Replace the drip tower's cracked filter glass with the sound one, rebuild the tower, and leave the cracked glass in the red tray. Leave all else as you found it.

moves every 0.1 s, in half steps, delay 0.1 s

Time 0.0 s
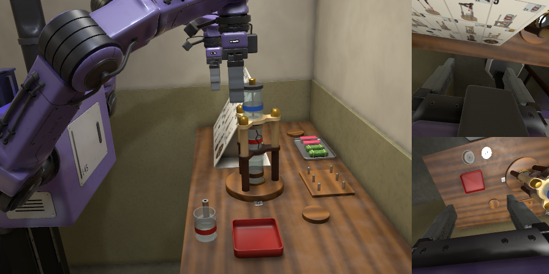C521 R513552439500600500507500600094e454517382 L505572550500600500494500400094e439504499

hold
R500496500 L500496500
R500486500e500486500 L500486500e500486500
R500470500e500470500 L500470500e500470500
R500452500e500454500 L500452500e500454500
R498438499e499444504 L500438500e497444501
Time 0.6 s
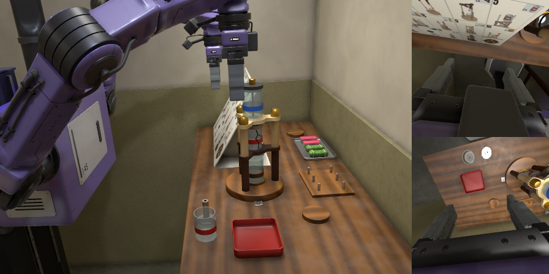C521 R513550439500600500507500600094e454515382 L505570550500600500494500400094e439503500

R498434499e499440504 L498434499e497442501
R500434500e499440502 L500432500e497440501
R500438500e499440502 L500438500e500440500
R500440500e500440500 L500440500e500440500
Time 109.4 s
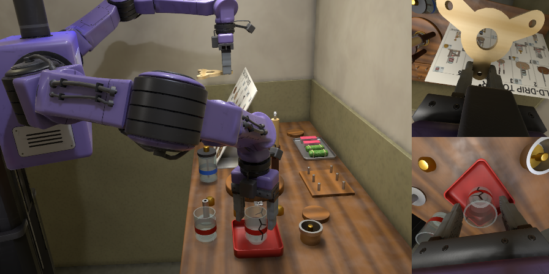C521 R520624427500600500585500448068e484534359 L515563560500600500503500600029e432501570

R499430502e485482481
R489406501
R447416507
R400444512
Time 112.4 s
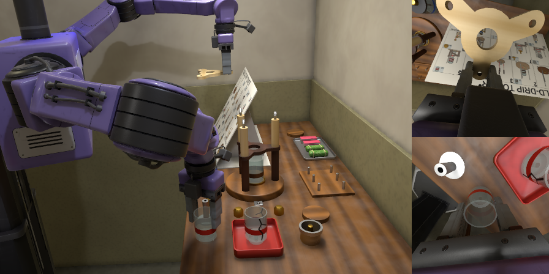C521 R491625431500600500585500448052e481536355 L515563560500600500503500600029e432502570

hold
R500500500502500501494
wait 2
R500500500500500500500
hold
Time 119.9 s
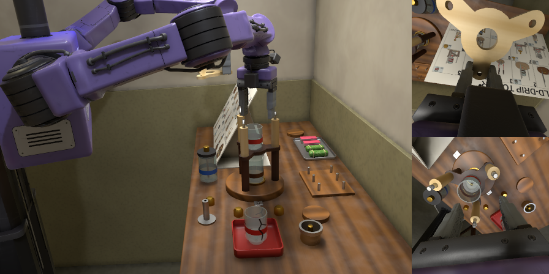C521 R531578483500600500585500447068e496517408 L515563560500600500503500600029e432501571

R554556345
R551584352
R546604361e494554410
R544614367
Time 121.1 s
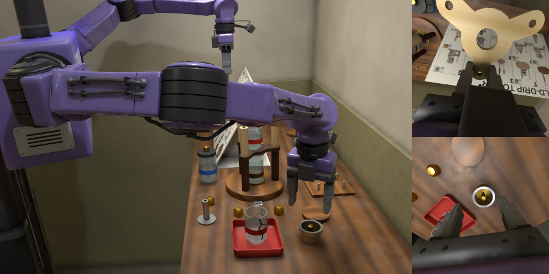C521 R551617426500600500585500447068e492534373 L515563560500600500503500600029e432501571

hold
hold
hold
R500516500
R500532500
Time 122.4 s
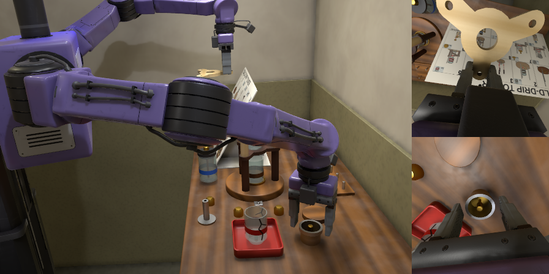C521 R551630425500600500585500447068e493540375 L515563560500600500503500600029e432501570

hold
R500500500500500500479
hold
hold
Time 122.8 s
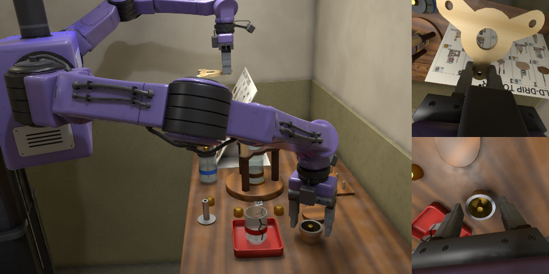C521 R551630425500600500585500447053e493540375 L515563560500600500503500600029e432501570

hold
hold
R500500500500500500494
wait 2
R500480500
R498460503
R492434524
R481414551499500502500
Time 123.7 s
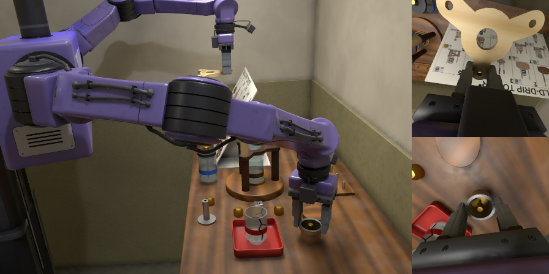C521 R551628425500600500585500447052e493539375 L515563560500600500503500600029e432501570

R469398590496500502500
R460390618495500504500
R455386634495500504500
R450386641495500504500
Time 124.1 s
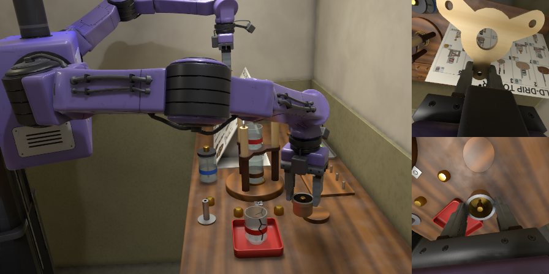C521 R548614436499600499585500447052e494532378 L515563560500600500503500600029e432501570

R449384642495500504500
R449386642495500504500
R449384642495500504500
R449384642495500504500
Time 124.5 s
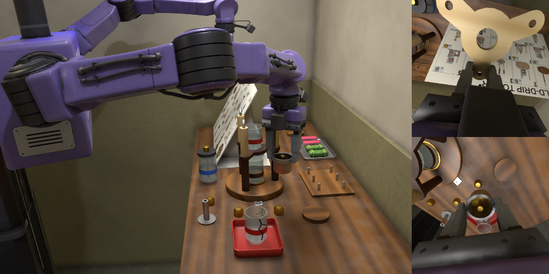C521 R540596458498600496585500447052e497524391 L515563560500600500503500600029e432501570

R448386644495500504500
R450392641495500504500
R455430621
R465476594
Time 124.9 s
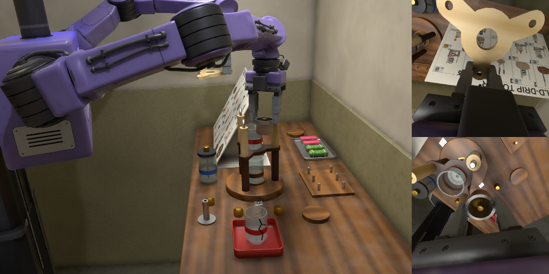C521 R533579480495600492585500447052e496516410 L515563560500600500503500600029e432501570

R478516559499500502500
R490534530
R497530510
hold
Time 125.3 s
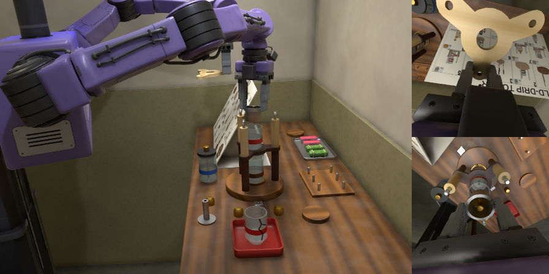C521 R528577492494599491585500447052e493516422 L515563560500600500503500600029e432501570

hold
hold
hold
hold
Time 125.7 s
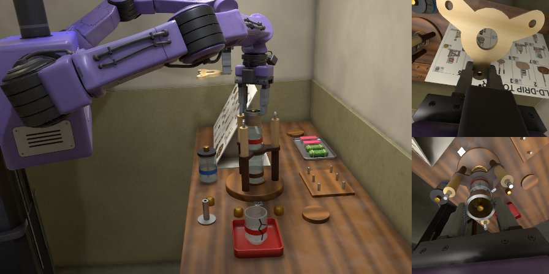C521 R528579492495599491585500447052e494517422 L515563560500600500503500600029e432501570

hold
R500504497
R498508499
R500512500
R500512500
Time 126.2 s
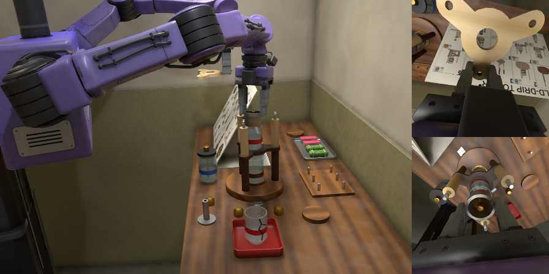C521 R528580492494599491585500447052e494517422 L515563560500600500503500600029e432501570

R502508501
R503506502
R502502504
hold
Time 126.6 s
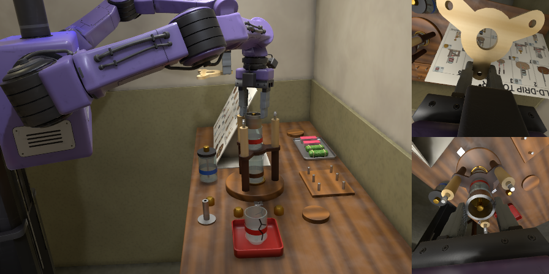C521 R529582492494599491585500447052e494518422 L515563560500600500503500600029e432501570

R500502500505498496500
R498502499509500495500
R498504496515500491500
R496504495515500491500e512510451
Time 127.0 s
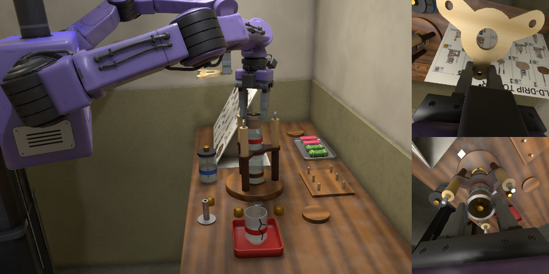C521 R529582493496600494585500447052e494519421 L515563560500600500503500600029e432501570

R496508495512500494500
R498510496
R498512499
R498512499
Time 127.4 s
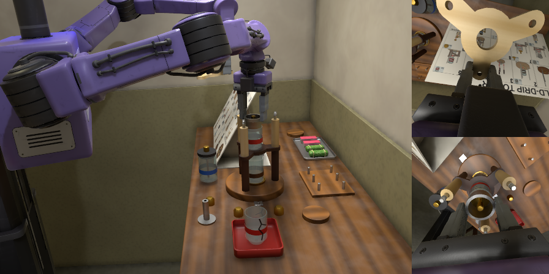C521 R528584492499600500585500447052e496520415 L515563560500600500503500600029e432501570

R498514499
R498516499
R500516500
R500516500
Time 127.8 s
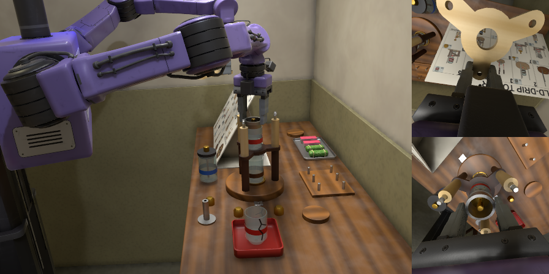C521 R528586492499600500585501447052e496521415 L515563560500600500503500600029e432501570

R500514500
R500514500
hold
hold
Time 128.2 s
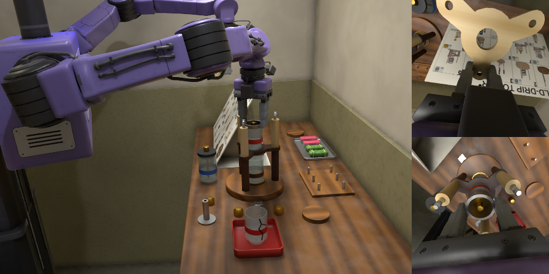C521 R528588492499600500585501447052e497523415 L515563560500600500503500600029e432501570

hold
R498502499500500500516
hold
hold
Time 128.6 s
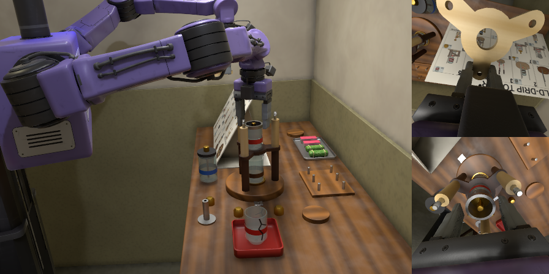C521 R528589492500600500585500447068e497523415 L515563560500600500503500600029e432501570

R500500500
L501500496
L506502482
R500496500 L515504461
R500482500 L528508431
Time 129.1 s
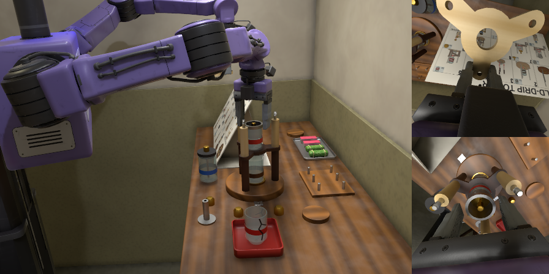C521 R528589492500600500585500447068e497523415 L516563560500600500503500600029e433501570

R499464494 L540512399
R493446467 L549514374
R482438431 L555516356
R472440385 L560518347
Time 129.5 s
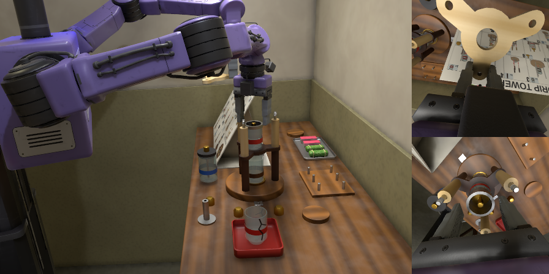C521 R528585491500600500585500447068e496521414 L521564547500600500503500600029e439502564

R462444352 L562518341
R458448331500500500500 L562518338
R452448322 L562518341
R452450319 L561518342
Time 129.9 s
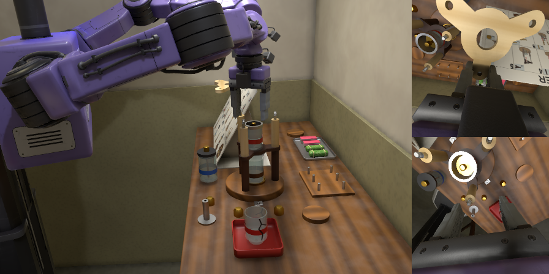C521 R524576472500600501585500447068e495515393 L530567523499600500503500600029e451505549

R451450321 L559520348
R453454328 L550526369
R456456337 L539532396
R464466366 L524538435
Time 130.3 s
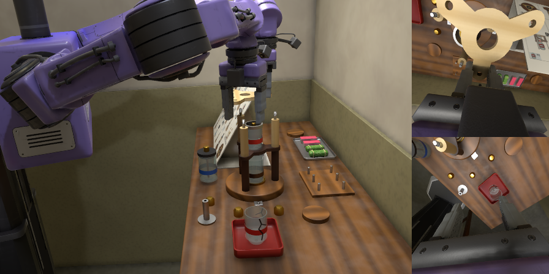C521 R517568444501600501585500447068e484513366 L539570500499600500503500600029e460514527

R470474401 L512536469
R481484443 L505526491
R489492471
L502506501
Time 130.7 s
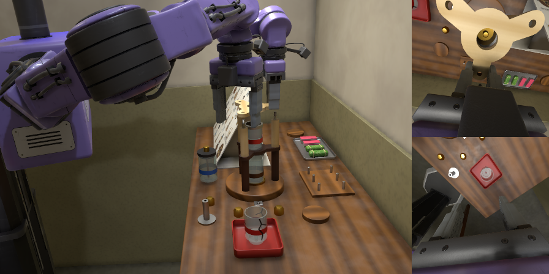C521 R511563426500600501585500447068e473516351 L542576492500600500503500600029e462521517

hold
hold
hold
L499500502
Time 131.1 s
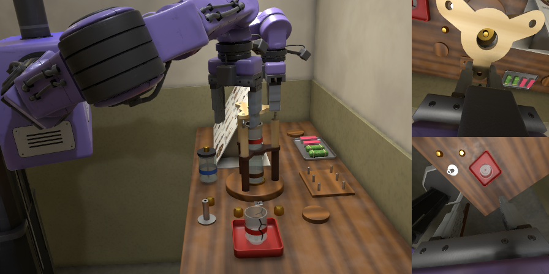C521 R511563425500600500585500447068e472516351 L542577491500600500503500600029e462522517

L499504502
L499508502
L500510500
L500512500
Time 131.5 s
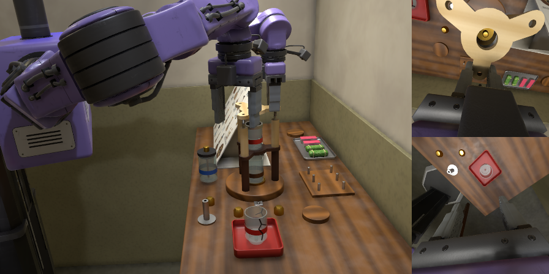C521 R511563425500600500585500447068e472516351 L542577492500600500503500600029e462522517

L500512500
L499512502
L499512502
L499512502
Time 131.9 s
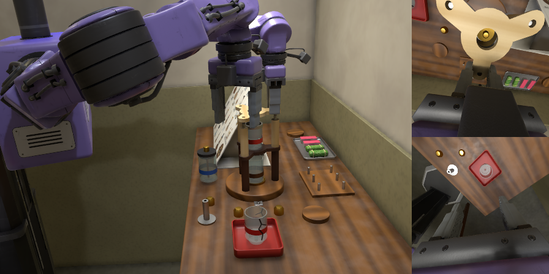C521 R511563425500600500585500447068e472516351 L543579492500600500503500600029e463523517

L500514500
L500514500
L500514500
L498514499
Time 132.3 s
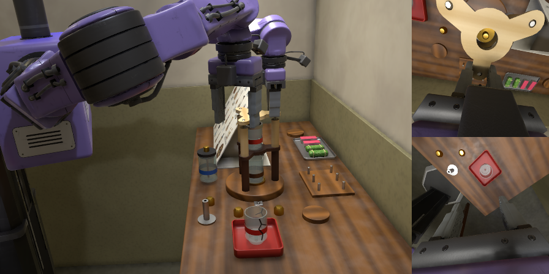C521 R511563425500600500585500447068e472516351 L543581492500600500503500600029e463523518

L500500500
hold
hold
hold
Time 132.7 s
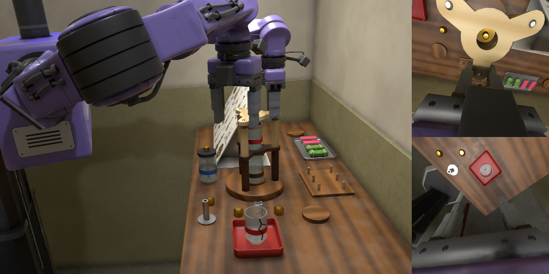C521 R511563425500600500585500447068e472516351 L542581492500600500503500600029e463523518

hold
hold
L498496499
L498494499
hold
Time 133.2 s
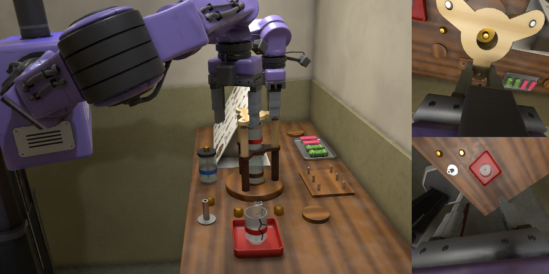C521 R511563425500600500585500447068e472516351 L543581492500600500503500600029e463523518

hold
hold
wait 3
L502500501
L502504501
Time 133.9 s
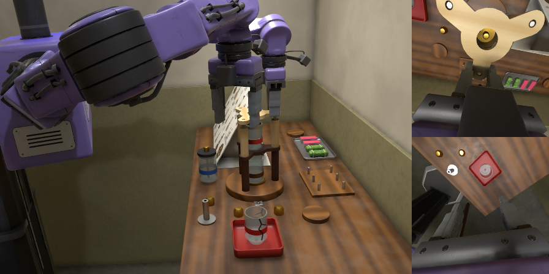C521 R511563425500600500585500447068e472516351 L542581492500600500503500600029e463523518

L499508502
L499512502
L499514502
L500516500
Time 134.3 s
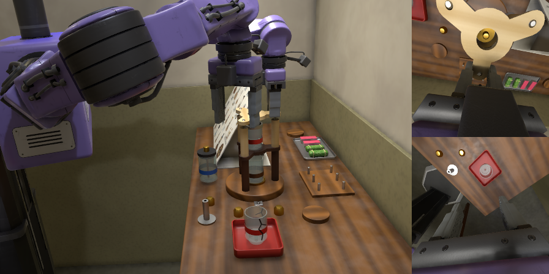C521 R511563425500600500585500447068e472516351 L543581492500600500503500600029e463523518

L500500500
hold
hold
hold
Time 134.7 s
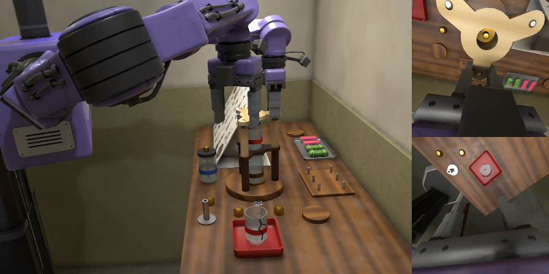C521 R511563425500600500585500447068e472516351 L543581492500600500503500600029e463524517

hold
hold
L499496502
L499494502
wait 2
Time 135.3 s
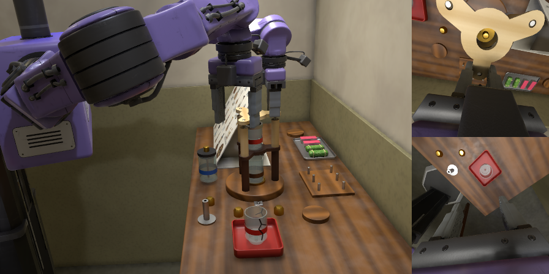C521 R511563425500600500585500447068e472516351 L543581492500600500503500600029e463523518

hold
L500498500
hold
hold
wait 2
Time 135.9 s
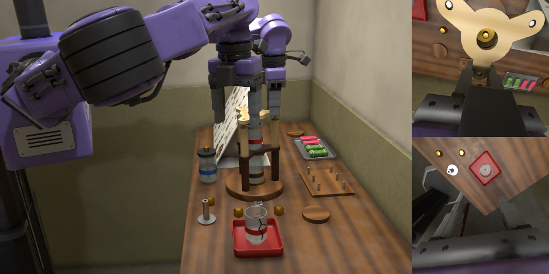C521 R511563425500600500585500447068e472516351 L543580492500600500503500600029e463523517

L498500499
L498502499
L498506499
L498508499
L500512500
L500512500
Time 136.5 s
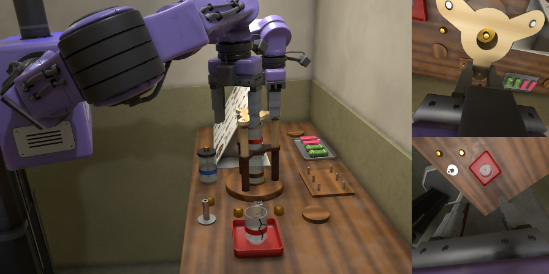C521 R511563425500600500585500447068e472516351 L542581491500600500503500600029e463523518

L500514500
L500512500501500498500
L500510500
hold
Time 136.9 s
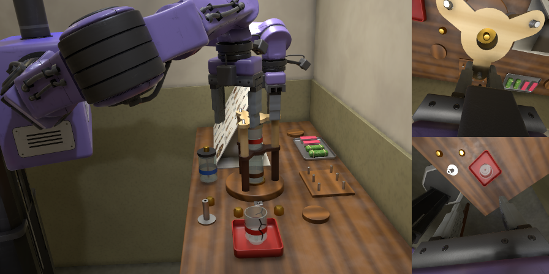C521 R511563425500600500585500447068e472516351 L543584491500600500503500600029e463524518

hold
hold
R495518514500492500500 L500500500500500500521
R490540530500482500500
R479574554500466500500
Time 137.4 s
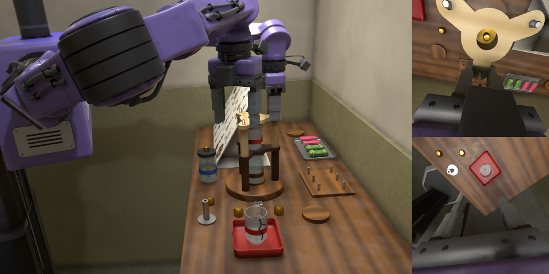C521 R511563425500600500585500448068e472516351 L542584491500600500503500600038e463524518

R473602575500452500500 L500498500
R465628592500440500500 L499484502
R461642604500434500474 L499468504
R457650608502432501500 L491446521
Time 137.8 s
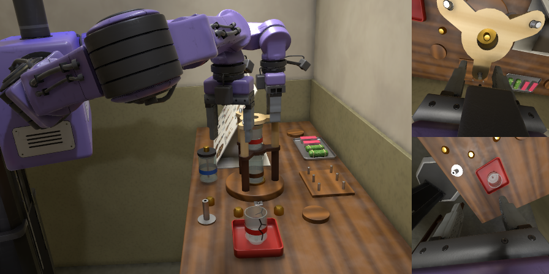C521 R508577435500600499595500467068e479517357 L542583491500600500503500600050e463524518

R456652610503430500500 L483432545
R455652611503430500500 L468422581
R455652611503430500500e563566619 L455422611
R457648608503432500500e552568623 L444430636
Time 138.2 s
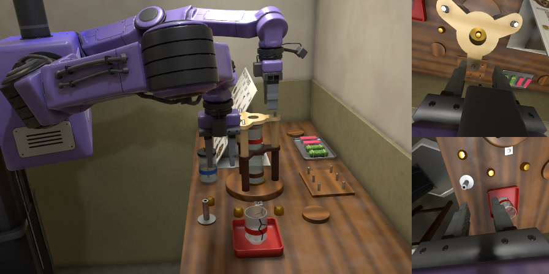C521 R502600451500600499600500503042e490521372 L541574497500600500503499600050e461517525

R459638602503436500500e539572616 L438442649
R467614583503446500500 L435458657
R474586563503458500500 L432472660
R485552539 L431486662
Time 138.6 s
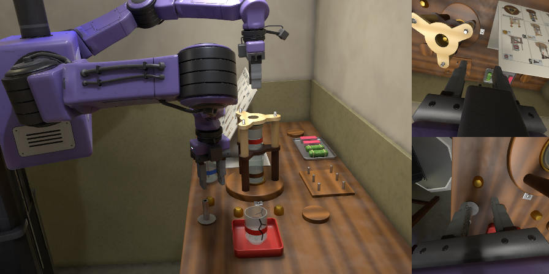C521 R496622467499600499593501537042e497532391 L532565518501600500503500600050e453505546

R493526520 L433494660
L436498655
R499504502 L442500642
L451500616
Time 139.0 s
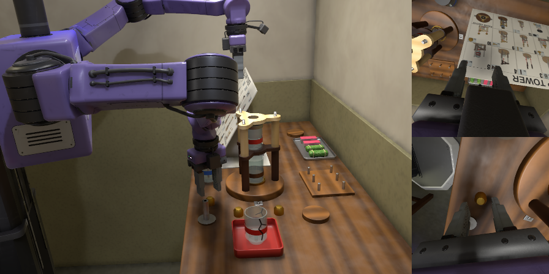C521 R494628472500600500588500547042e498535397 L522563543501600500503500600050e440502563

L464502586
L477502553
hold
hold
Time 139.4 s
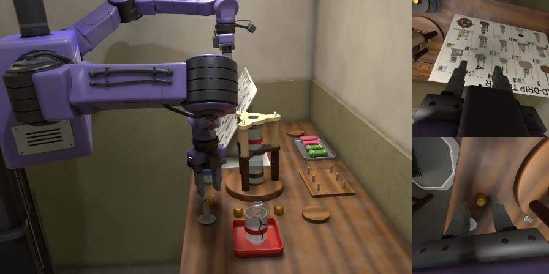C521 R494628472500600500588500547042e498536397 L516563559501600500503500600050e433502571

hold
L500498500500500500500
hold
R500502500
R500512500 L500500500
